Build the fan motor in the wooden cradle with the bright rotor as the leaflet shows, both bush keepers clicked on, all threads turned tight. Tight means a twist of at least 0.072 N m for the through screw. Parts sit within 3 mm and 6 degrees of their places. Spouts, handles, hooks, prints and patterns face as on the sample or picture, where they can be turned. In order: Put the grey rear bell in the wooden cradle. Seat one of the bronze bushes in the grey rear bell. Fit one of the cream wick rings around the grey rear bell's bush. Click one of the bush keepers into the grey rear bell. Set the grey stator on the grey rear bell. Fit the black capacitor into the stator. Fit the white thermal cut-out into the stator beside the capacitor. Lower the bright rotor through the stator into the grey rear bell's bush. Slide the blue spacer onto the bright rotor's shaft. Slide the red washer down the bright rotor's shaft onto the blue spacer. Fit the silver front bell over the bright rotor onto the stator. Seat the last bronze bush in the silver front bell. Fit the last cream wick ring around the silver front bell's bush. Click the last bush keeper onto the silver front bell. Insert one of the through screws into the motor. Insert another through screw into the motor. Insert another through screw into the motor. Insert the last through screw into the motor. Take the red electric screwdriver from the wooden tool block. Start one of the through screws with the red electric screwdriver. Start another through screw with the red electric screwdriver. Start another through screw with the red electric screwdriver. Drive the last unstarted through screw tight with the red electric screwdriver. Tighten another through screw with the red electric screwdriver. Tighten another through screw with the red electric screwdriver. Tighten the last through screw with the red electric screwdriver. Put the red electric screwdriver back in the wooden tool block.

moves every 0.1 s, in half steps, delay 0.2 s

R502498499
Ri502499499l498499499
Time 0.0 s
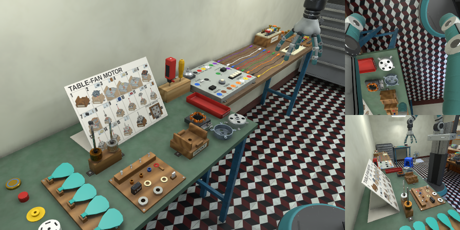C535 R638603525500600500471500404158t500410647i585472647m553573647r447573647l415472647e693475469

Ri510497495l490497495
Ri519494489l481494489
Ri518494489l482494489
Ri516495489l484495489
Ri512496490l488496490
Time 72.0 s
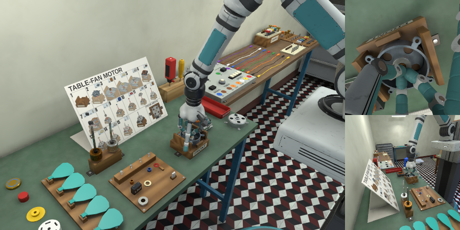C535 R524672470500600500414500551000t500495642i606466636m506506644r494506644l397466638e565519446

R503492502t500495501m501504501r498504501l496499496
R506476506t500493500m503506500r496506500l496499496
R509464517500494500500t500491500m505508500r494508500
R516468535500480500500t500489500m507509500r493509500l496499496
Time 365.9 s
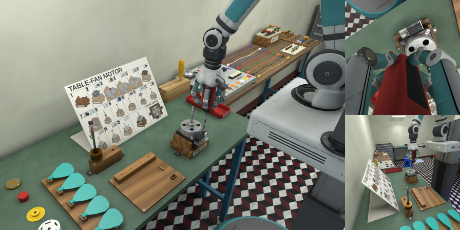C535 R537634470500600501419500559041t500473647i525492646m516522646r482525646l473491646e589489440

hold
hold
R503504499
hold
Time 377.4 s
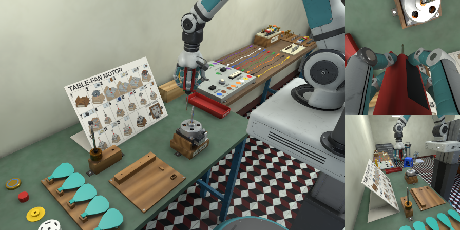C535 R520630500501600500409501542041t500473646i525492646m515522646r482526646l473492646e578496453

R478500603502522501500
R477500605502522501500
R476500604502520501500
R477500602502520501500
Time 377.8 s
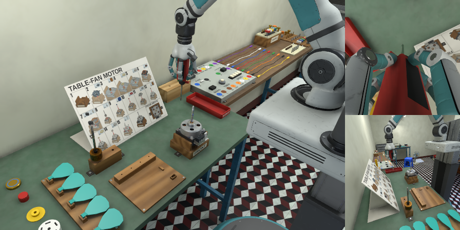C535 R514631522501600500417501556040t500473647i525492646m515522646r482525646l473492646e572504465

R477500602502522501500
R477500602502522501500
R477500602502522501500
R478500601502522501500
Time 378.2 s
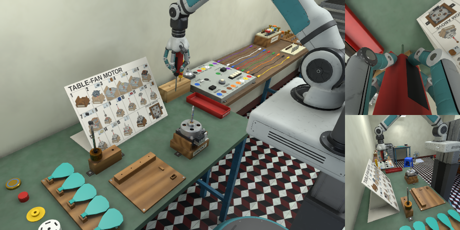C535 R509632545501600500427501569040t500473647i525492646m515522646r482525646l473492646e567516477

R479502594502522501500
R484502574502516501500
R489504549502508501500m478466471
R494500522
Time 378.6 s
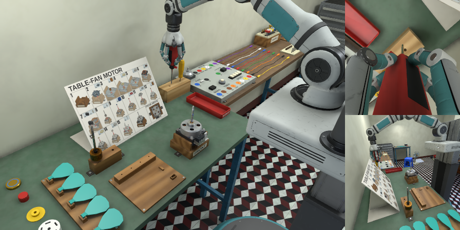C535 R504634566501600499439501579040t500473647i525492646m515522646r482525646l473492646e563534489

R499496506
hold
hold
hold
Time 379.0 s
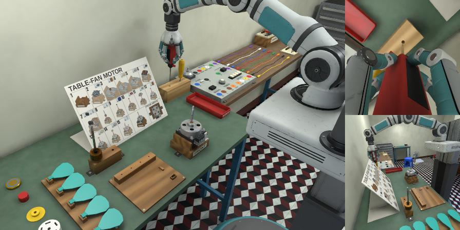C535 R502634571501600500441501581040t500473647i525492646m515522646r482525646l473492646e561542493

hold
hold
R501496498
Rm479466471r521466474l540506472
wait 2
R501510498
R501524498
R501526498
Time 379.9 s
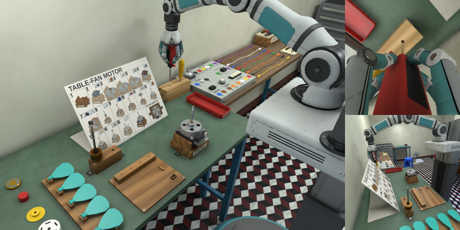C535 R502634571501600500441500580040t500473647i525492646m515522646r482525646l473492646e561542492

R503518499
R503512499
R504508498
R502504497
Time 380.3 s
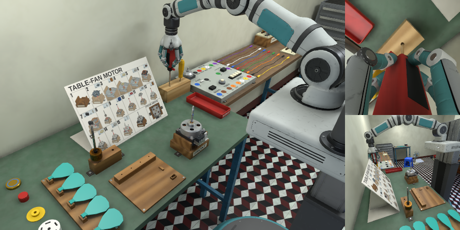C535 R502640571501600500441500580040t500473647i525492646m515522646r482525646l473492646e561545493

hold
R503496499
hold
R503498499
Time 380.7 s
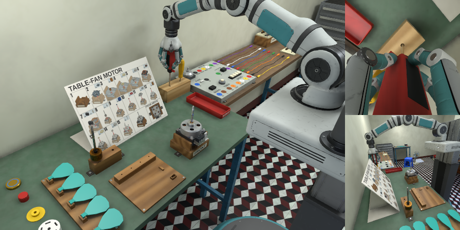C535 R502642570501600500441500580040t500473647i525492646m515522646r482525646l473492646e561546493

R501514498
R501530498
R504538498
R503538499
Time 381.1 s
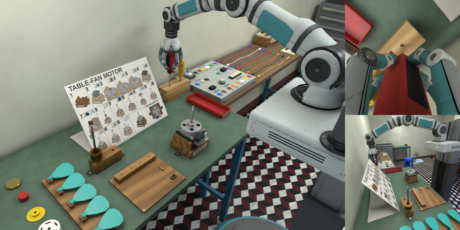C535 R502644570501600500441500580040t500473647i525492646m515522646r482525646l473492646e560547494

R503536499
R501528498
R501520498
R502514497
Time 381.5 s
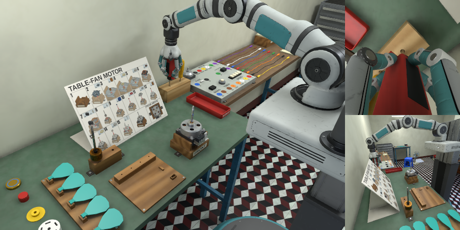C535 R502653571501600500441500580040t500473647i525492646m515522646r482525646l473492646e560552495

Ri461513469m480466472r521467475l540505473
hold
R503496499
hold
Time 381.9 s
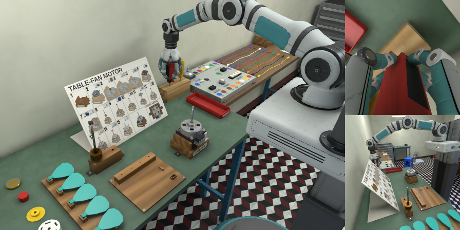C535 R502656570501600500441500580041t500473647i525492646m516522646r482525646l473492646e559554495

R503498499t500525486i468511479m483473481r517474483l532505481
Rt500509496i488504495m494490495r506490496l512502495
Rt500499500i500500501m500500501r500500501l500500501
Ri501500500m500501500r499500500l500499500
Rr500500499l500500499
Rt500500499i500500499m500500499r500500499l500500499
Rt500498499i502500499m501501499r499502499l498499499
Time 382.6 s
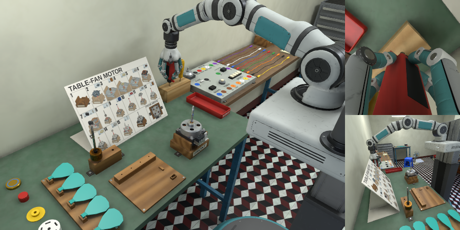C535 R502656571500600500441500580045t500471647i527491647m517524647r481527647l471491647e559554495

Rt500493499i507498499m504505499r496505500l494497500
Rt500491500i509497499m506507500r494507500l492496500
Rt500494500i506498500m504505500r496504500l495498500
Rr499501500l499499500
Rr501499500
